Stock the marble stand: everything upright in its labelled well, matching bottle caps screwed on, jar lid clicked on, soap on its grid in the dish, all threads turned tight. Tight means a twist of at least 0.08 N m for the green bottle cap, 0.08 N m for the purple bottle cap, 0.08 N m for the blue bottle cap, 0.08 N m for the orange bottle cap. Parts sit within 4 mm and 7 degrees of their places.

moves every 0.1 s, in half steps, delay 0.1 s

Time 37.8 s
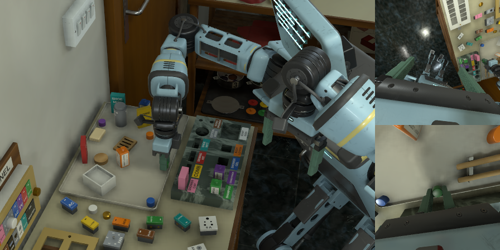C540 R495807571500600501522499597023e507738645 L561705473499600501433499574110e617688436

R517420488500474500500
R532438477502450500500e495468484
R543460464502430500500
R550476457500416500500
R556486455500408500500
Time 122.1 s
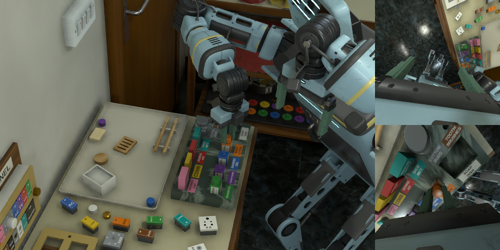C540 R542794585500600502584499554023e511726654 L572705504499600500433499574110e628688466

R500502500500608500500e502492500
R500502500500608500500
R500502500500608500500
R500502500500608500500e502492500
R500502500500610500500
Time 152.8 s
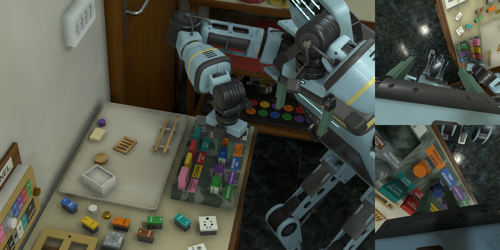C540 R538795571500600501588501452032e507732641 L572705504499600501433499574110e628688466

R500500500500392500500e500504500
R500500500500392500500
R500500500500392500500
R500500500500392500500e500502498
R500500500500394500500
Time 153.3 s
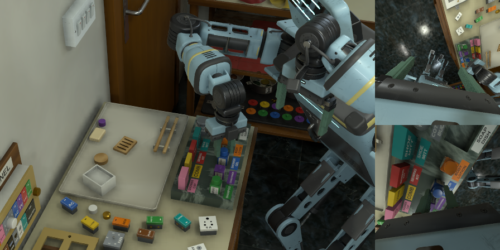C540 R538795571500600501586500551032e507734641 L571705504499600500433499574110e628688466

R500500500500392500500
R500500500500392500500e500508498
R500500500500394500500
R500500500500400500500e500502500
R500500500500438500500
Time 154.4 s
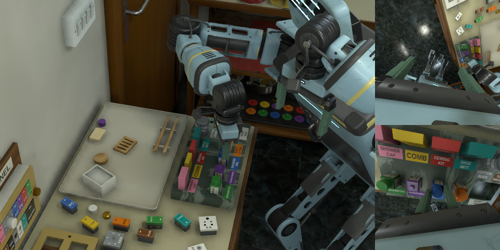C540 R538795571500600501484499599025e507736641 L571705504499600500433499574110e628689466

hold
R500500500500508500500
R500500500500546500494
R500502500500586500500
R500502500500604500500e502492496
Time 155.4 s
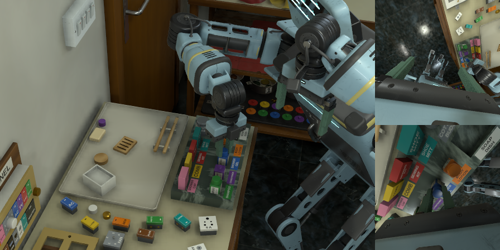C540 R538795571500600501589500545023e507734641 L572705504499600500433499574110e628689466

R500500500500608500500e502494498
R500500500500608500500
R498500498500608500500
R498500498500606500500e502492498
R498500500500608502500
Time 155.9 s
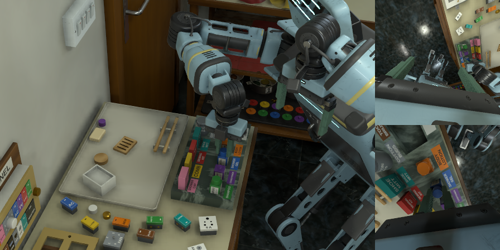C540 R538795571501600502585500447023e507733641 L572705504499600500433499574110e628688466

R500502500500608502500
R498502500498608502500e502492500
R498500500500610500500
R500500500500610500500
R500500500500608500500e502490498
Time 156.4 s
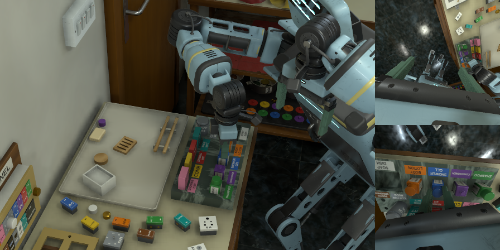C540 R538795571500600501498501400024e508731641 L572705504499600500433499574110e628688466

R500500500500610500500
R500500500500602500500
R500500500500562500500
R500500498500522500500
hold
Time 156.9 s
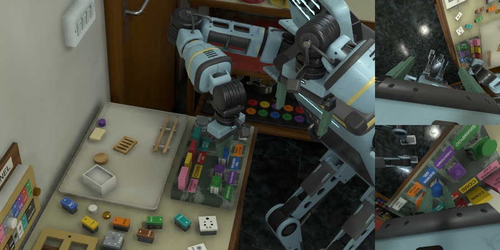C540 R538795571500600502428501430024e508730640 L571705504499600500433499574110e628688466

hold
R500500500498500500532
hold
hold
hold
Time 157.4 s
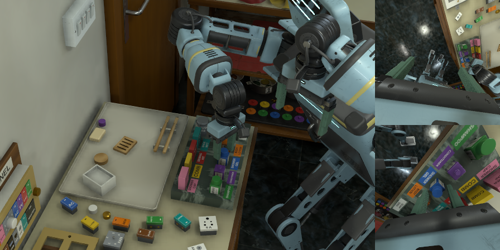C540 R538795571500600501428500431053e508730641 L571705504499600501433499574110e628688466

R500498500
R498484500
R494466501500502500500
R480446502500510500500e509466513
R460436504500516500500
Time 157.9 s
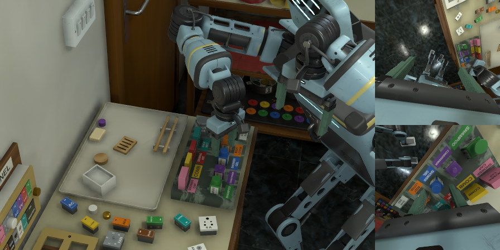C540 R537790571500600501426500432056e508728642 L571705504499600501433499574110e628688466

R428450505500528500500
R400476507500538500500
R384504508502544500500
R378522509500546500500
R378528509500546500500
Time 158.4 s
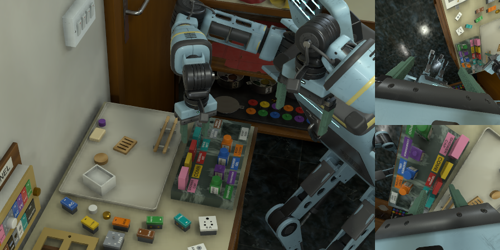C540 R513782572500600501409501460056e510725649 L571705504499600500433499574110e628688466

R378530511500548502500e495516494
R378530509500548502500e495512484
R378532509500546502500e494512476
R380532507500546502500
R380530507500546502500
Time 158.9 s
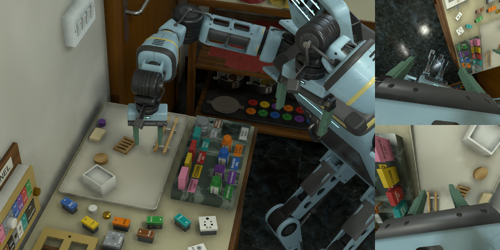C540 R479791575501600501400501503056e509730647 L571706504499600500433499574110e628689466

R384532506500544502500
R392534508500542502500
R412536506500536502500
R430538502500528502500
R452536500500518502500
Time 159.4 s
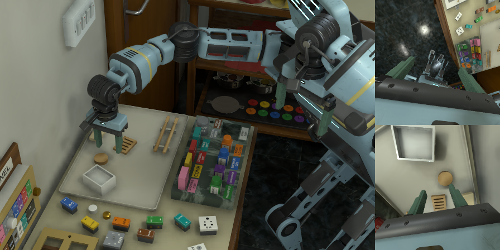C540 R451800578501600501409501541056e506737632 L571705504499600500433499574110e628689466

R476532498500508502500
R490520497
hold
hold
hold
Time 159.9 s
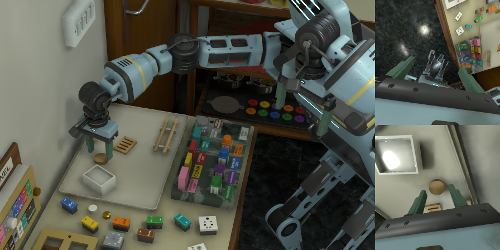C540 R446805578501600501411500546056e507742624 L571705504499600500433499574110e628689466

hold
R500512498
R500522498
R500526498
R500524498
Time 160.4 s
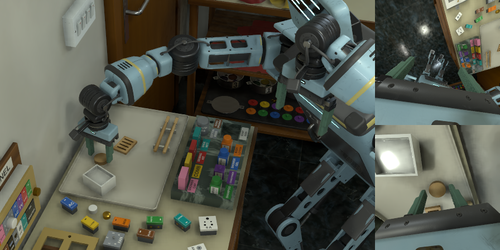C540 R446808577501600501411500546056e507743623 L571705504499600500433499574110e628689466

R502514500
hold
hold
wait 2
R500500500498502500480
hold
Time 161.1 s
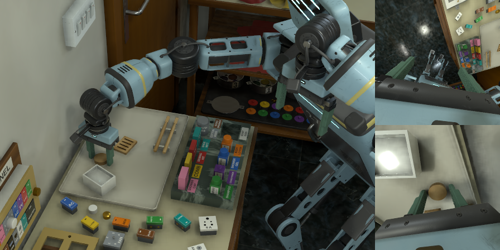C540 R446811577501600501411500546056e507745623 L571705504499600501433499574110e628689466

R500500500500500500500
hold
R502492500500498500500
R506480501500494500500
R517468507500482500490
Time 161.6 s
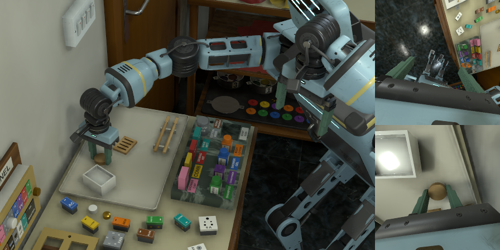C540 R447810577501600501411500546042e507744624 L571705504499600501433499574110e628689466

R535460513500464500500
R556460519500446500500
R573460526500430500500
R585464530500420500500
R591468532500412498500e516478585
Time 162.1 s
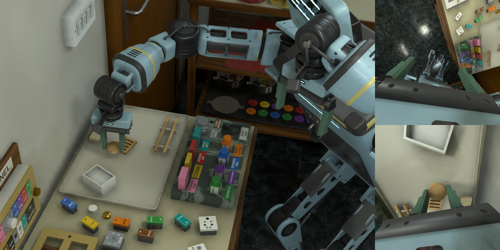C540 R458800581500600501400500507042e507737641 L571705504499600501433499574110e628689466

R593472532500408498500e521482576
R593474532500410498500e520488568
R595476534502410498500e522492562
R593472532502408500500
R595474534502408500500
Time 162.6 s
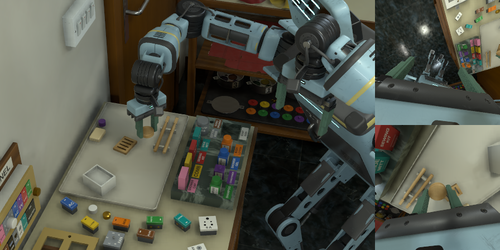C540 R483792590500600500428500430042e512733662 L571705504499600501433499574110e628688466

R593472532500410498500
R593474532500410498500
R593476532502408498500e524494542
R589484532502412498500
R581494527502422498500
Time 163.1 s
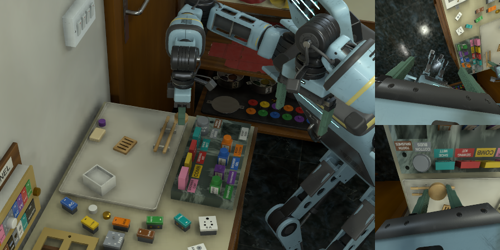C540 R509784599500600500508500400042e519733676 L571705504499600501433499574110e628689466

R562506520502440498500
R537516513502464498500
R517518507500482500500
R506510501
hold
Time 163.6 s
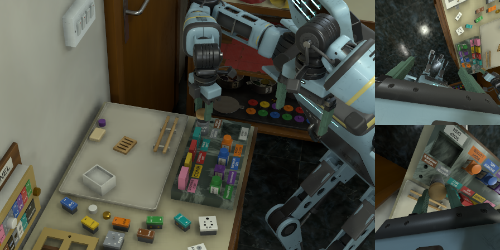C540 R524786604500600501553501415042e522734681 L571705504499600501433499574110e628689466

hold
hold
hold
R500508502500500498500
R500518502
R500522500
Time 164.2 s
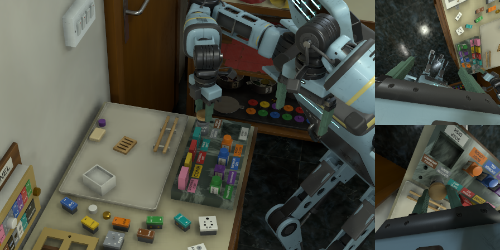C540 R524788604501600501553500415042e522735681 L572705504499600501433499574110e628688466

R500520500
R500518500
R500516500
R500510500
hold
